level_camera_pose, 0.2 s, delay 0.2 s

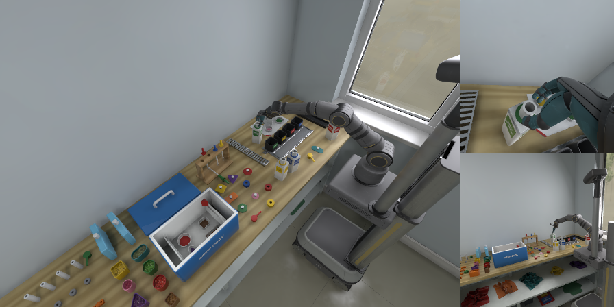R 118 905 1076, -34 94 -3, -8 0 100, 38, tips 13 14 105, 20 64 106, 5 65 105. Base. Camera 1059, -5 74 67, 100 6 0
R529726519466594497492500600038t500500500i500500500m500500500 B500500500

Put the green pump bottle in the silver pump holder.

R528730519466594497492500600038
